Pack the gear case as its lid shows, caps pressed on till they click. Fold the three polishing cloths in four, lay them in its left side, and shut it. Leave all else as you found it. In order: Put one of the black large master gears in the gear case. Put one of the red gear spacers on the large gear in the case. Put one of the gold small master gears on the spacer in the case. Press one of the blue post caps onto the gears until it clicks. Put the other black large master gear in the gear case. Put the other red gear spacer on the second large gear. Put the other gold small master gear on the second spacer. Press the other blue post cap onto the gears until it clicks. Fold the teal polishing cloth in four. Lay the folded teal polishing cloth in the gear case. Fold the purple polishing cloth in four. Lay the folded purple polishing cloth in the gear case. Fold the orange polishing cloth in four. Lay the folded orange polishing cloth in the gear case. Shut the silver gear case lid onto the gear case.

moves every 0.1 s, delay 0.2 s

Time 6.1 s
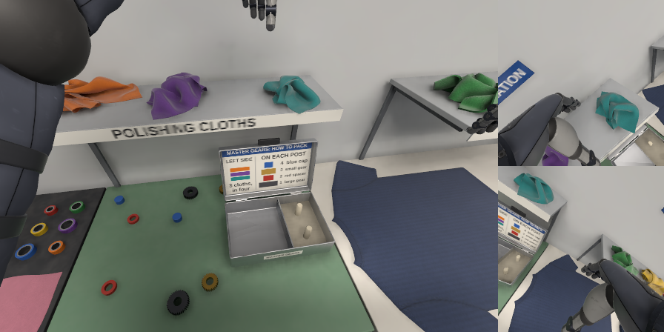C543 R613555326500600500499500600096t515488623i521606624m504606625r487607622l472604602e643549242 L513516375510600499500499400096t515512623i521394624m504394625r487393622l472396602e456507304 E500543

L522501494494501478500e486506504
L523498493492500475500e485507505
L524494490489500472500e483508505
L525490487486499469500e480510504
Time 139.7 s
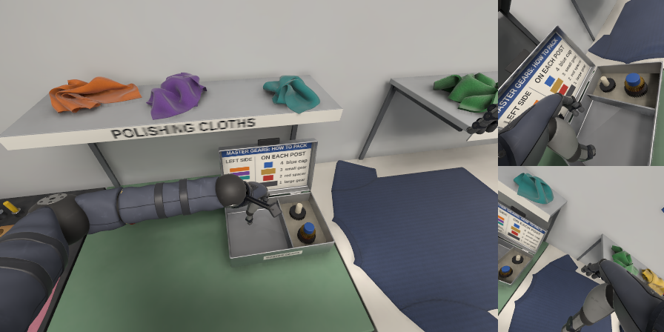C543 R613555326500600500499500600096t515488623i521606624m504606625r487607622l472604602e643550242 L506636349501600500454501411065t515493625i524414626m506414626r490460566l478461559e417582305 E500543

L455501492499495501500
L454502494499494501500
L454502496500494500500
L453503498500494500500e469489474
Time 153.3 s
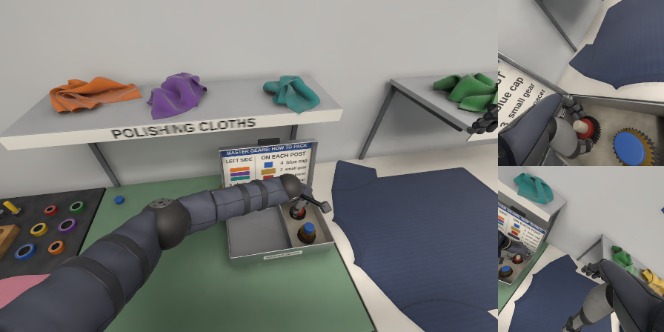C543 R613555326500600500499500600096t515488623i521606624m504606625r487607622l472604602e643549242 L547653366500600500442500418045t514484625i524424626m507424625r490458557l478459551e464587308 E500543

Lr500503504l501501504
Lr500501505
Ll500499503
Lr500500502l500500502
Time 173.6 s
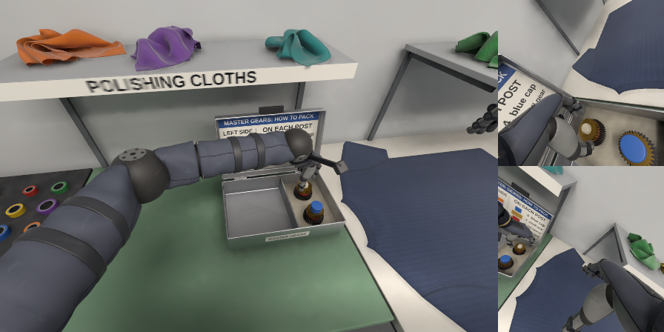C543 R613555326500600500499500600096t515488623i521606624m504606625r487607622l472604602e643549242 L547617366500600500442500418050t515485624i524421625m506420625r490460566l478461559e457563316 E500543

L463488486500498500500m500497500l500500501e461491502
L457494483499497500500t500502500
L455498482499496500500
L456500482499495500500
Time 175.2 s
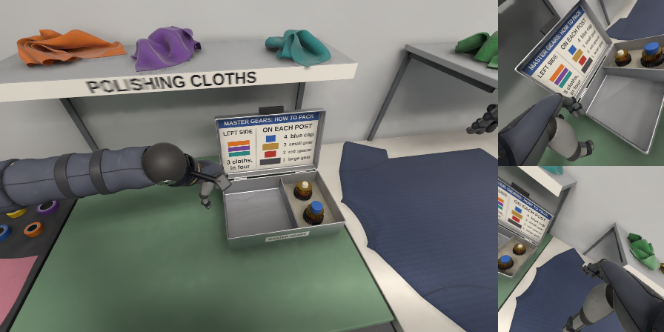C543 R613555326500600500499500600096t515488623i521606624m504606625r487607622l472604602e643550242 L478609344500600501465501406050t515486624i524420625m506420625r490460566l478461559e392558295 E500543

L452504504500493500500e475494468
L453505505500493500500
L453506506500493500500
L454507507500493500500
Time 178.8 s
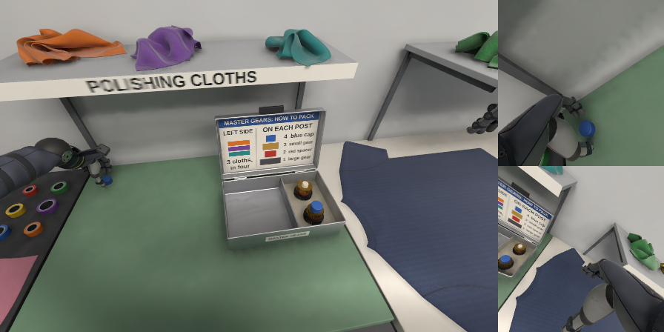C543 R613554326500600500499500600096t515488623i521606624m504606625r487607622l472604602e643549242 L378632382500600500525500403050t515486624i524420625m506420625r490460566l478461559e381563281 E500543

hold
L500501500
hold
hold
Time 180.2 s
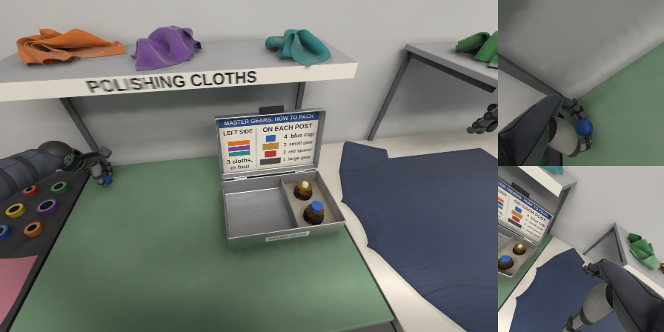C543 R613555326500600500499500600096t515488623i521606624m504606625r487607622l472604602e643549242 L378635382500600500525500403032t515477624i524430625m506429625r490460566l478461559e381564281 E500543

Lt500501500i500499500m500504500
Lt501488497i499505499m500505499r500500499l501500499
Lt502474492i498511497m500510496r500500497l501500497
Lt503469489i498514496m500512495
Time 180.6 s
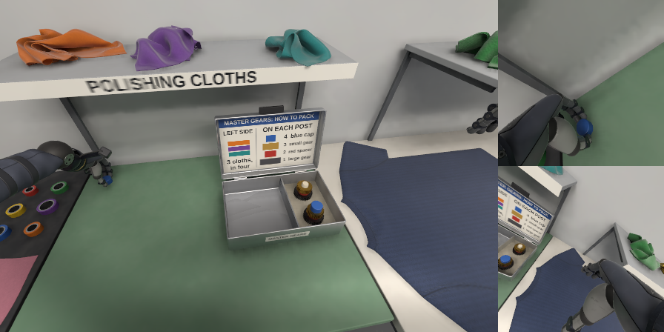C543 R613555326500600500499500600096t515488623i521606624m504606625r487607622l472604602e643549242 L378635382500600500525500403028t515476625i524432625m506433625r490460566l478461559e381564281 E500543

Lt502477492i499511496m500510495r500500497
Lt502476492i499514496m500512495r500500497l501500498
Lt502475492l501499498
Lt502474491i498514496m499513495r500500497l500500498
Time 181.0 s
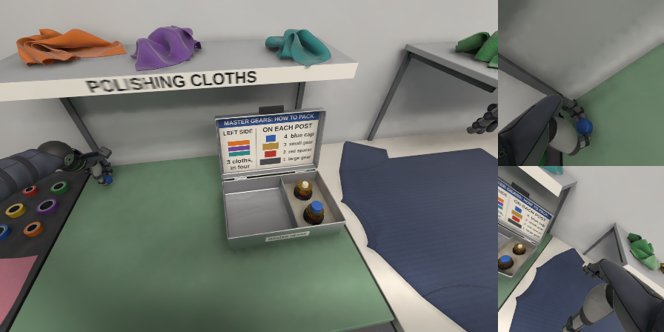C543 R613555326500600500499500600096t515488623i521606624m504606625r487607622l472604602e643549242 L378635382500600500525500403024t515472624i524433625m506433625r490460563l479461556e381564281 E500543

Lr500500497l500500498
L500498500t503472490i497514496m499514495l500500498
L502492499r500499497l500499498
L503485498t503471489i498515495
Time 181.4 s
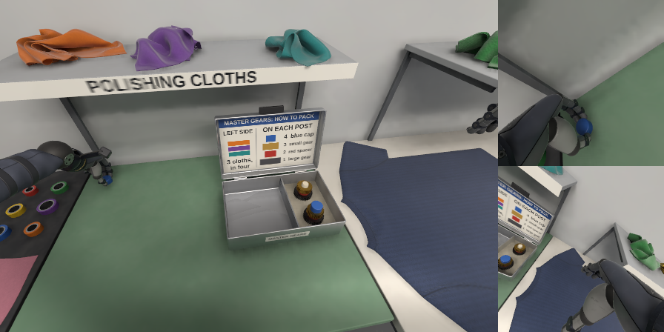C543 R613555326500600500499500600096t515488623i521606624m504606625r487607622l472604602e643549242 L378635382500600500525500403024t515472624i524434625m506433625r490460559l479460554e381564281 E500543

L505482495500501500500m500514494l500499499
L508483492500502500500t504470489i498516495m500515494r500499499l500499499
L514485488500504499500t504469488
L519486484500506499500
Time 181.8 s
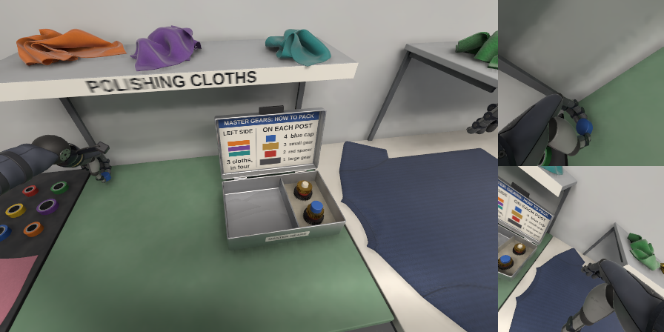C543 R613555326500600500499500600096t515488623i521606624m504606625r487607622l472604602e643549241 L379629381500600500525500403024t515472624i524434625m506433625r490459557l478459552e379562279 E500543

L526488477500507500500t504467486i497517494m499516493r499499499
L533488471500508500500
L538489468500508500500t504467486r500499499
L541491468499508500500e492491484
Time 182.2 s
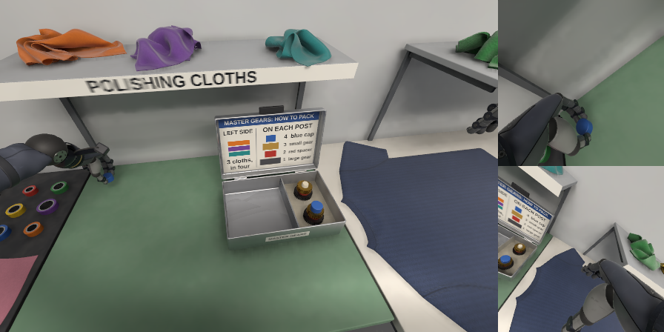C543 R613555326500600500499500600096t515488623i521606624m504606625r487607622l472604602e643549241 L389623372500600500516501401023t515472624i525434625m506433625r490458556l478459551e375559272 E500543

L543492470499508499500e494492487
L543492473499508499500
L541493478499508500500
L541493483500508500500
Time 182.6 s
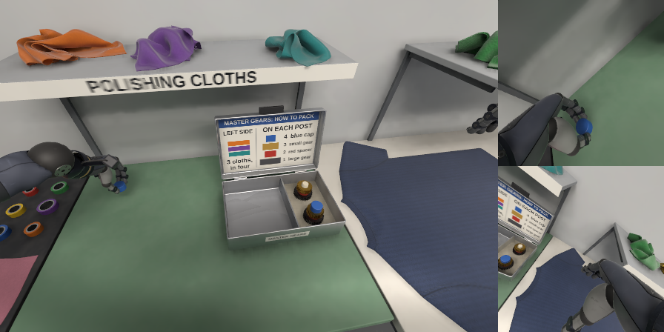C543 R613555326500600500499500600096t515488623i521606624m504606625r487607622l472604602e643549242 L407618359500600501504501400023t515472624i524434625m505433625r490457556l478459551e371556264 E500543

L541493485500508499500
L542493486499508499500
L544493487499508500500
L545493488500508500500
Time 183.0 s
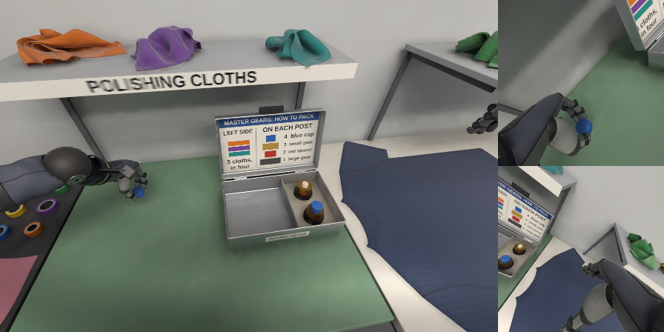C543 R613555326500600500499500600096t515488623i521606624m504606625r487607622l472604602e643549242 L426615352500600501492501400023t515472624i524434625m505433625r490457556l478459551e371556265 E500543

L545493489500507500500e510499521
L545493490499507500500e513498525
L546494491499508500500e516501527
L547494493500508499500e520503529
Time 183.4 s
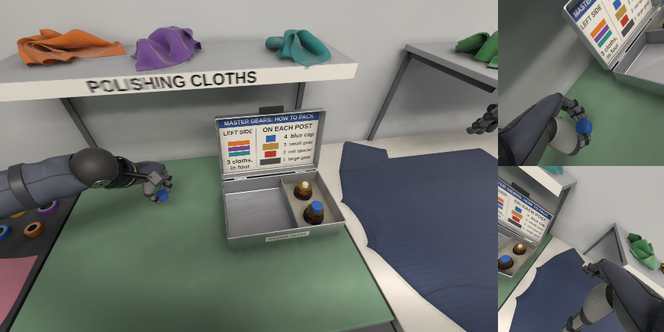C543 R613555326500600500499500600096t515488623i521606624m504606625r487607622l472604602e643550242 L445612347500600500480500402023t515472624i524434625m505433625r490457556l478459551e375557273 E500543

L547495495500507499500e523501531
L547495496500507500500
L546496498500508500500
L545497501500508500500
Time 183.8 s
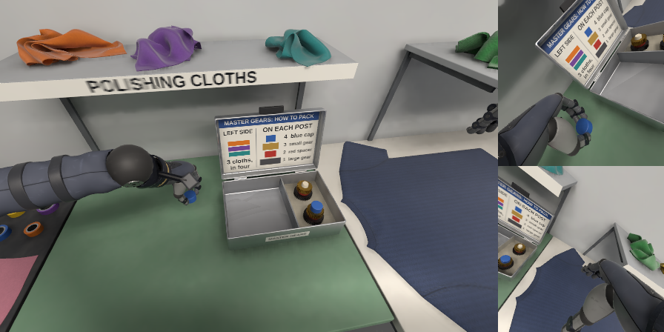C543 R613554326500600500499500600096t515488623i521606624m504606625r487607622l472604602e643549242 L466610344500600500469500405023t515472624i524434625m505433625r490457556l478459551e383557285 E500543

L545498504500507500500
L544498506500506500500e534499527
L544498509501506499500e536497525
L544498511501506499500
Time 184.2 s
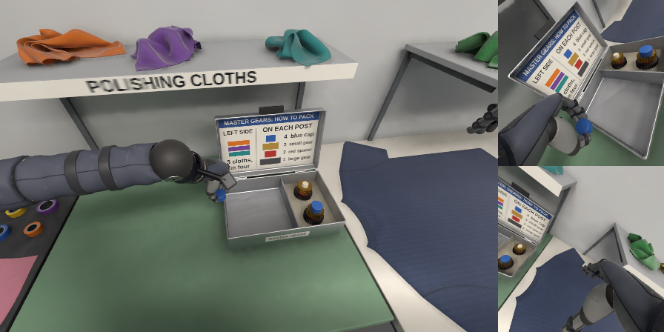C543 R613555326500600500499500600096t515488623i521606624m504606625r487607622l472604602e643549242 L486609345500600500459499409023t515472624i524434625m505433625r490457556l478459551e396558299 E500543

L544499512500505500500
L543499514500505500500
L543499515500506500500
L542499515501505499500
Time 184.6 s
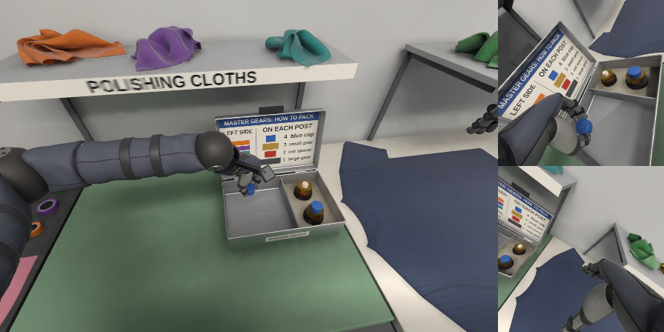C543 R613555326500600500499500600096t515488623i521606624m504606625r487607622l472604602e643549242 L506608350500600500451499413023t515472624i524434625m505433625r490457556l478459551e412558309 E500543

L539500515501504499500e536500510
L536501515501503500500e536498508
L533502515501502500500e535500506
L530504515500502499500e533503504
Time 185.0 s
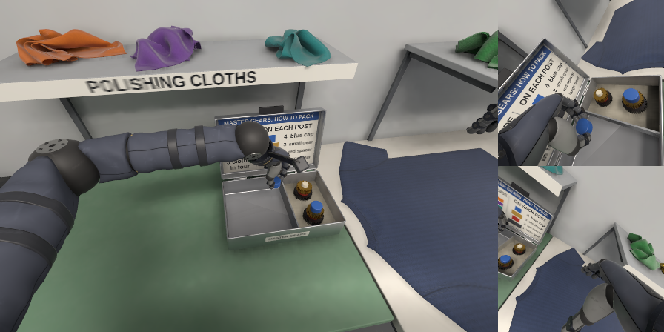C543 R613555326500600500499500600096t515488623i521606624m504606625r487607622l472604602e643549242 L524608357500600500445500416023t515472624i524434625m505433625r490457556l478459551e429559315 E500543

L526505512500502499500
L523506509
L521506506t505468487i496518494m500517493
L518506504501500500500
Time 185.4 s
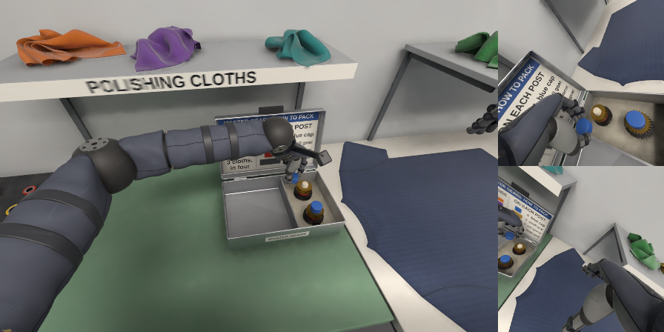C543 R613555326500600500499500600096t515488623i521606624m504606625r487607622l472604602e643550242 L536610363500600499443499418023t515472624i524434625m505433625r490457556l478459551e444559317 E500543

L515507503
L512507502
L509506501
L506504501t502467487
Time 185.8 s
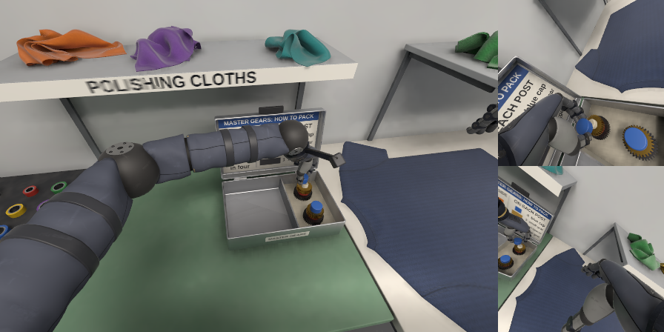C543 R613555326500600500499500600096t515488623i521606624m504606625r487607622l472604602e643550242 L544613365500600500442500418023t517472624i522433625m505434625r490457556l478459551e453561317 E500543

L503502500
hold
L500500500
hold
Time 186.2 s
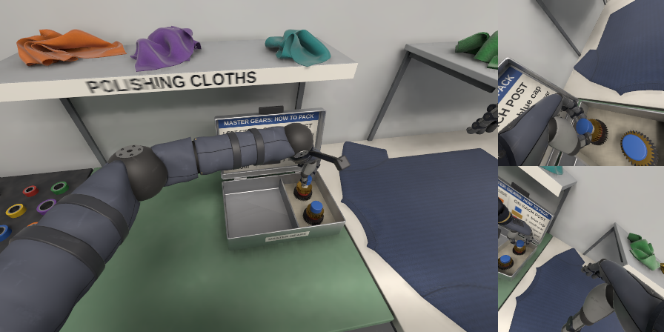C543 R613555326500600500499500600096t515488623i521606624m504606625r487607622l472604602e643550242 L546615365500600500443500418024t517472624i522433625m505434625r490457556l478459551e456562317 E500543

Lt501467487
L500502500
L501503500
L501504500
L500504500
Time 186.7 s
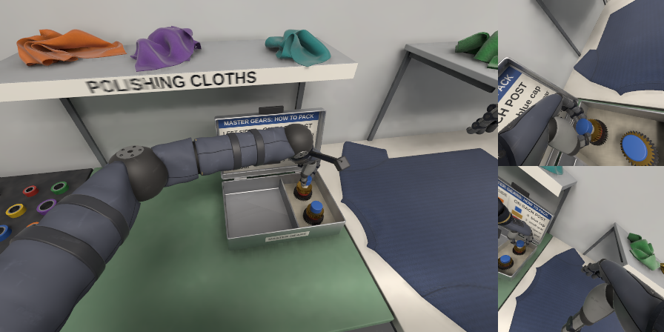C543 R613555326500600500499500600096t515488623i521606624m504606625r487607622l472604602e643550242 L547615366500600500443500418024t515472624i522434625m505434625r490457556l478459551e457563317 E500543

L499504500
L499504500
L500504500
L500504500
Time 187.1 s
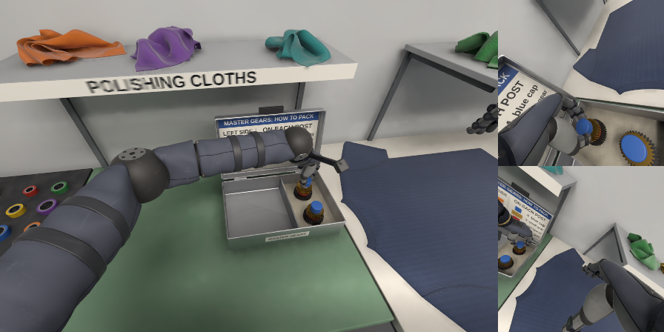C543 R613555326500600500499500600096t515488623i521606624m504606625r487607622l472604602e643550242 L547617366500600500443500418024t515472624i522434625m505434625r490457556l478459551e457564316 E500543

L500505499
L500505499
L500504499
L499504499
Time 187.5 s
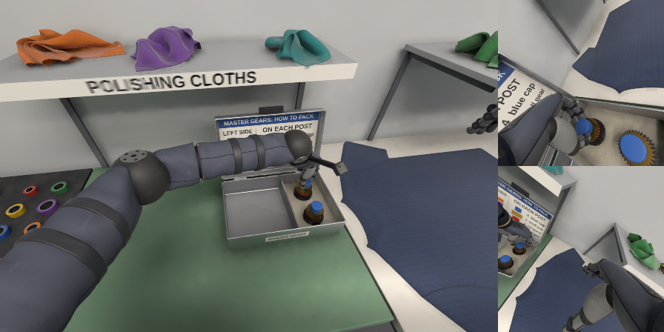C543 R613555326500600500499500600096t515488623i521606624m504606625r487607622l472604602e643550242 L547619366500600500443500418024t515472624i522434625m505434625r490457556l478459551e457565316 E500543

L499506500
L500507500
L500509499
L499510499e500501500
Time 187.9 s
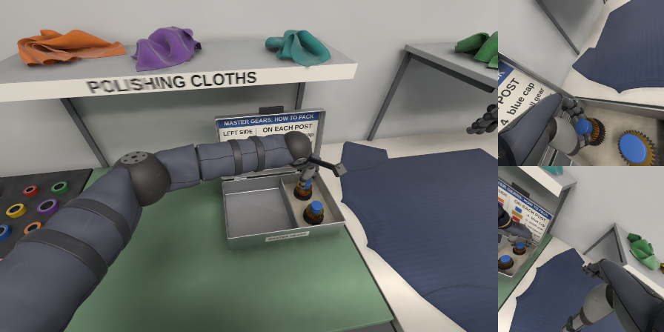C543 R613555327500600500499500600096t515488623i521606624m504606625r487607622l472604602e643550242 L547620366500600501442501418024t515472624i522434625m505434625r490457556l478459551e457565316 E500543

L499511499
L499512499
hold
L499511499t504466486i499516495m500515494
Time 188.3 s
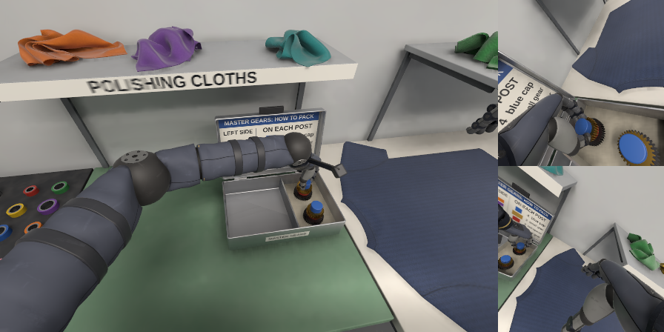C543 R613555327500600500499500600096t515488623i521606624m504606625r487607622l472604602e644550242 L547620366501600501443501418023t515472624i522434625m505434625r490457556l478459551e458565317 E500543

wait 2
L499509499
L499507499
L500506499
L500504499
L500502499
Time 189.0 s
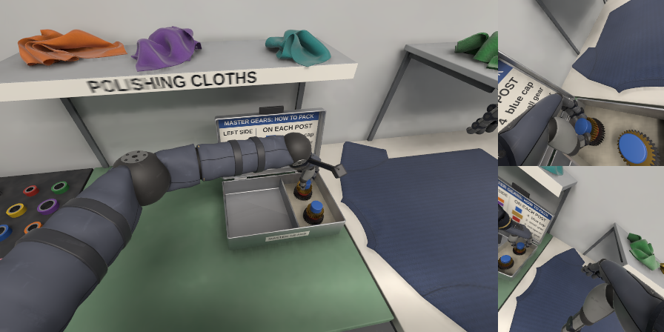C543 R613555327500600500499500600096t515488623i521606624m504606625r487607622l472604602e643549242 L547620366500600501443501418023t515472624i523434625m505434624r490457556l478459551e457565317 E500543

L500500499
L500499499
L500498499
hold
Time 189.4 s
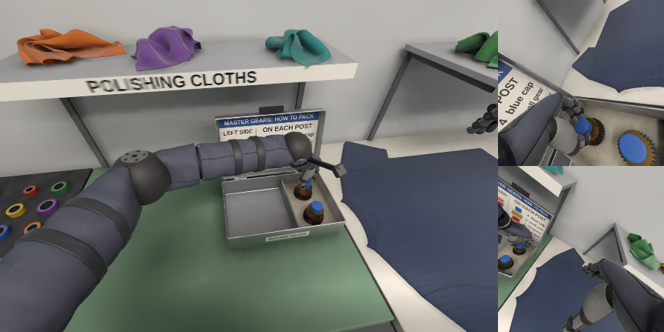C543 R613555326500600500499500600096t515488623i521606624m504606625r487607622l472604602e643549242 L547620366500600501443501418023t515472624i523434625m505434624r490457556l478459551e457565316 E500543

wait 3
L500498499
hold
hold
L499499499
L500500499
L500501499
hold
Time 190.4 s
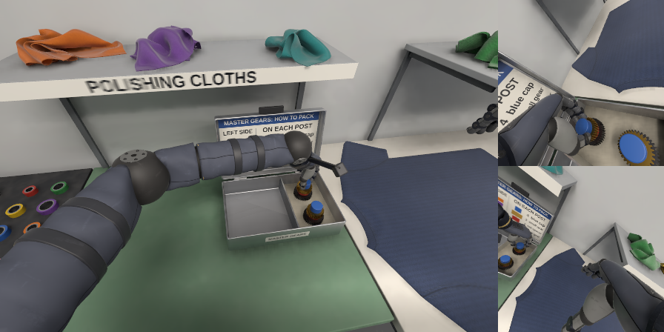C543 R613555326500600500499500600096t515488623i521606624m504606625r487607622l472604602e643549242 L547620366500600500443500418023t515472624i523434625m505434625r490457556l478459551e457565316 E500543

hold
Lt502474491i499513496m501512495
Lt501491498i500504499m500504499
Lt500501500i500499500m500499500
Lt500502500i499498500m499498500
Lt500503500i499497500m500497500
Lt500504500i500496500m500497500
Lt500510500i500490500m501490500r500500503l500500503
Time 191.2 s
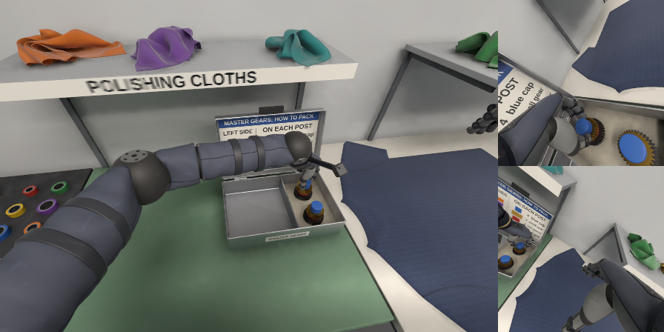C543 R613555326500600500499500600096t515488623i521606624m504606625r487607622l472604602e643549242 L547620366500600500443500418028t515474624i524432625m504431625r490457556l478459551e457565316 E500543

Lt500508500i500493500m501491500r500501504l500501503
Li500496500m501496500r500502507l501502506
Lm501500500r500501504
Lr500500504l500500503
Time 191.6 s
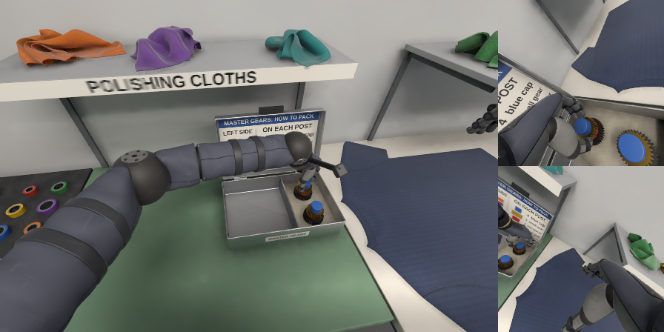C543 R613555326500600500499500600096t515488623i521606624m504606625r487607622l472604602e643549242 L547620365500600500443500418044t515482624i523423626m505422625r490458558l478459553e457565316 E500543

Lr500500502l500500502
Lr500500502
Lr500500502
Lr500501501l500500501
R499500499 L499498500r500501501
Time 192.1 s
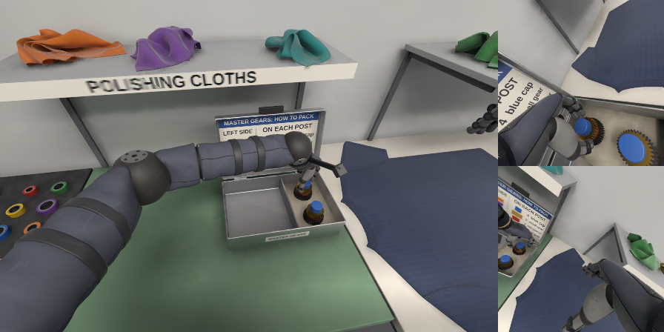C543 R613555326500600500499500600096t515488623i521606624m504606625r487607622l472604602e643549242 L547620366500600500443500418046t515484624i523423626m506422625r490459565l479461559e457565316 E500543

R496500496500501500500 L499492500
R492500493500503500500 L500486500
R491500491500504500500 L500482500
R491499491500504500500 L497481498
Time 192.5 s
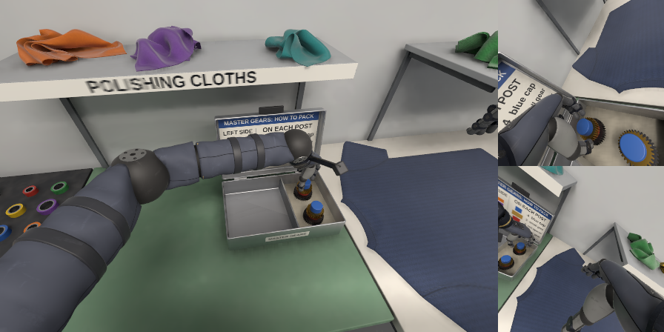C543 R611555325500600500500500600096t515488623i521606624m504606625r487607622l472604602e643551243 L547618366500600500443500418046t515484624i523423626m506422625r490460566l478460559e457564316 E500543

R491500491500503500500 L487481492
R491500491500503500500 L476483485500499500500e471489503
R490500491500503500500 L470487481500498500500e466489502
R490499490499504500500 L469491480500498500500
